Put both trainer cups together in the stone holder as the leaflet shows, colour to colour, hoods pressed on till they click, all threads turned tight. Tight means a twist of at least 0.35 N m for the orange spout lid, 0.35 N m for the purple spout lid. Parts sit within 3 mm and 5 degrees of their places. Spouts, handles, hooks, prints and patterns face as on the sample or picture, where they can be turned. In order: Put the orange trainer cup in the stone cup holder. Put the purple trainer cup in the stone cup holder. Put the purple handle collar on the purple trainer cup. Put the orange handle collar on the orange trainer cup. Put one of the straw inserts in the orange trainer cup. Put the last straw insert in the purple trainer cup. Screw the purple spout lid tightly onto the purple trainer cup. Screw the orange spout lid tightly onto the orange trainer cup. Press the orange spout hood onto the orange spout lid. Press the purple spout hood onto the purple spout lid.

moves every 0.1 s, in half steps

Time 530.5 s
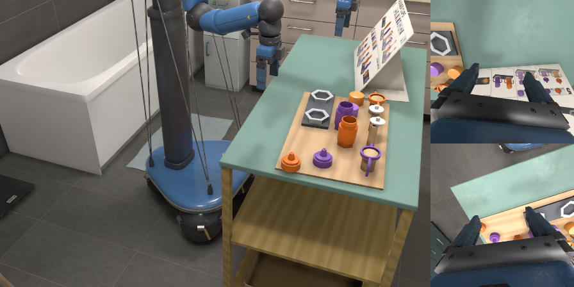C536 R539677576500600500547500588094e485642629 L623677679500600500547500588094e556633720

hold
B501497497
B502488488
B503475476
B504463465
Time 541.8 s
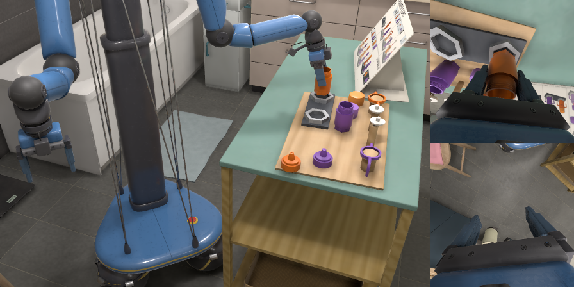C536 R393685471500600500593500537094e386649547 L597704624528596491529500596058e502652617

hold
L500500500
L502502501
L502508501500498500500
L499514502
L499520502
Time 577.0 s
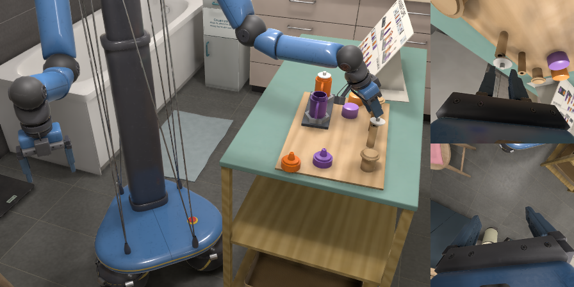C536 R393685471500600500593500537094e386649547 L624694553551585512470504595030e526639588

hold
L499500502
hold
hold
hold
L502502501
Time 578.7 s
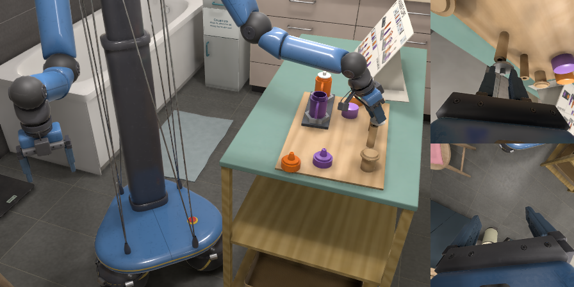C536 R393685471500600500593500537094e386649547 L627700554550585513471503595030e530636587

hold
hold
L500500500
L500500500500500500479
hold
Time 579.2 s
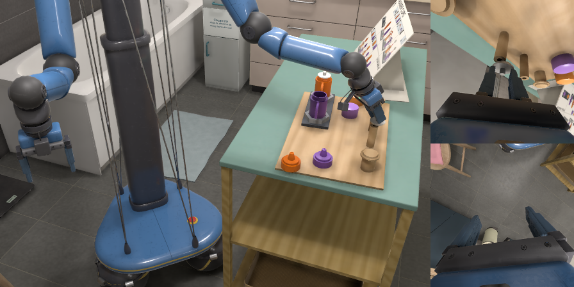C536 R393685471500600500593500537094e386649547 L627700554550585513471503595030e530636587

hold
hold
hold
hold
L500496500
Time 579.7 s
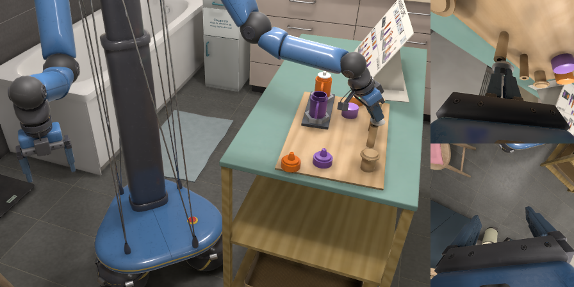C536 R393685471500600500593500537094e386649547 L627700554550585513471503596011e530636587

L500480500
L500460500500500500497
L500432500
L499414502
L492422508500496500500
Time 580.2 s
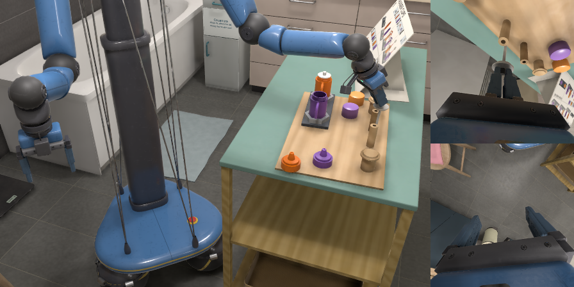C536 R393685471500600500593500537094e386649547 L627684554551585513470504595011e528637588

L482442518500490500500
L458464539503480499500
L434478560503472499500
L422486569503470499500
L420486573505468498500
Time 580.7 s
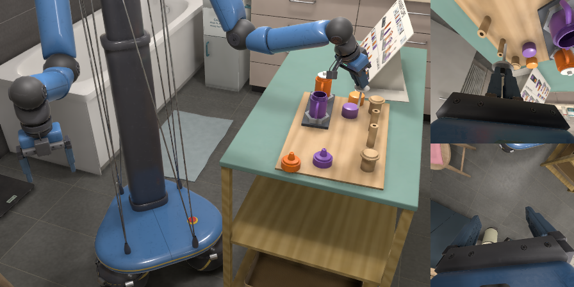C536 R393685471500600500593500537094e386649547 L611676568547585525450503587011e519644593

L418486574505466498500
L418486574504468500500
L421488571504468500500
L425492566504468500500
L443508550503476499500
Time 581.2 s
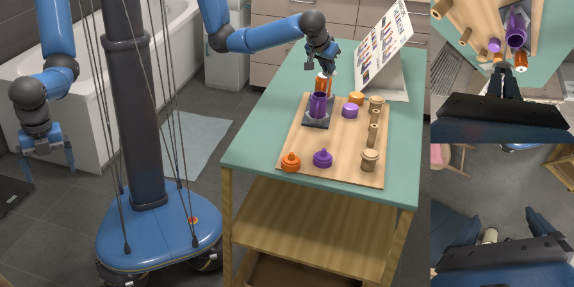C536 R393685471500600500593500537094e386649547 L591672585540583539429501570011e504650602

L466528531502484501500
L485556515502490501500
L496576505
L500570500
L500550500
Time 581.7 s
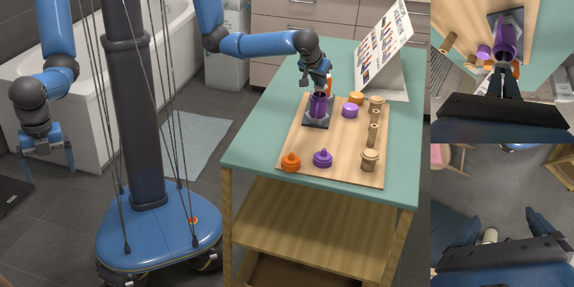C536 R393685471500600500593500537094e386649547 L587688590536583543423500564011e498652606

L498526499
hold
hold
hold
hold
hold
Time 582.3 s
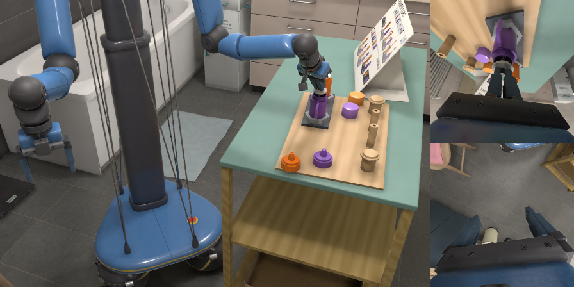C536 R393685471500600500593500537094e386649547 L586691590536583543424500564011e497652606

L502506501
L502512501
L500516500
L498518499
L500512500
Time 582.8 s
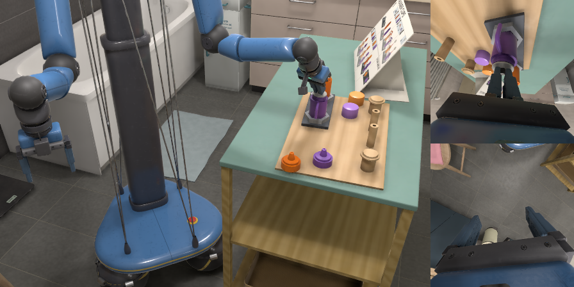C536 R393685471500600500593500537094e386649547 L587694589536583543424500564011e497652606

L500504500
hold
L500500500500502500500
hold
L500500500500500500500
L500500500500500500540
L500500500500500500540
